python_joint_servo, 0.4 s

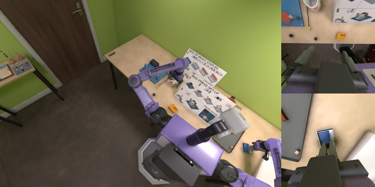R joints 115 81 55 100 -59 -96 19, 464 -459 47, 0 0 -100, 45 -89 0, 12. L joints 154 75 60 117 -3 -146 86, 369 330 309, 0 0 -100, -26 -97 0, 94. Torso joints 663. Base. Camera -278 152 1145, 40 31 -86, 67 -74 5
right.servo_j([2.013, 1.415, 0.967, 1.739, -1.029, -1.670, 0.339])
right.gripper.move(0.012)
left.servo_j([2.688, 1.308, 1.045, 2.036, -0.057, -2.540, 1.502])
left.gripper.move(0.094)
torso.move(0.663)
base.move(0.000, 0.000, 0.000)

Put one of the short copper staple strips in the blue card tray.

right.servo_j([2.017, 1.469, 0.958, 1.773, -1.056, -1.673, 0.328])
right.gripper.move(0.009)
